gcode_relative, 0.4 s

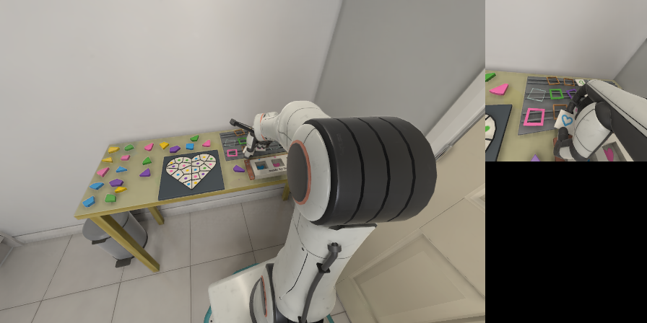R 619 -123 47, 20 24 -95, 78 -62 1, 24, tips 24 35 155, 24 98 156, 9 63 97, -14 58 86, -31 57 78. Base. Camera 18 128 603, 68 -25 -69, -34 -94 0

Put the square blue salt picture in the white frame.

G91 G1 X-27.6 Y-6.5 Z-0.3 A0.3 B0.0 C8.9 S9.0
